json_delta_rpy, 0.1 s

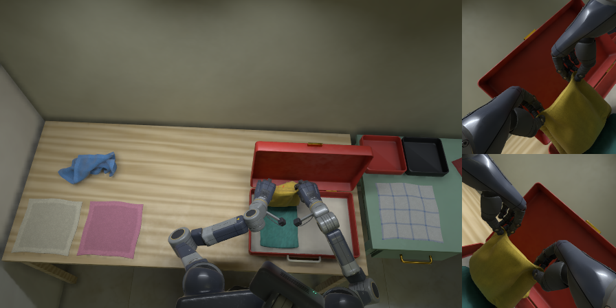R 562 -94 974, 40 16 -90, 79 43 43, 1, tips 17 44 122, 22 60 126, 5 60 125, -13 55 121, -28 56 109. L 543 33 974, 43 -5 -90, -88 20 -43, 0, tips 17 -44 122, 22 -60 126, 3 -59 125, -12 -53 122, -28 -55 110. Base. Camera -80 128 2450, 46 6 -89, 17 -98 3

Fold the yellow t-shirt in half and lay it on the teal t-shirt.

{"right": {"position": {"x": -4.1, "y": -0.9, "z": -0.6}, "grip": 0.00}, "left": {"position": {"x": -4.2, "y": -0.9, "z": -0.8}}}
